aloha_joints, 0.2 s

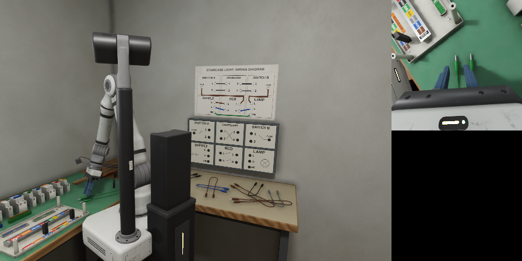R joints 2 14 143 45 33 -118, 372 73 47, -1 38 -92, 97 -23 -11, 32. Torso joints 480. Base. Camera -730 605 556, 61 -78 -16, -79 -62 2
[0.039, 0.246, 2.491, 0.782, 0.574, -2.056, 0.29, 0.480, 0.000, 0.000, 0.000]

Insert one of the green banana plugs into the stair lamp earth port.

[0.035, 0.272, 2.503, 0.828, 0.547, -2.105, 0.29, 0.480, 0.000, 0.000, 0.000]
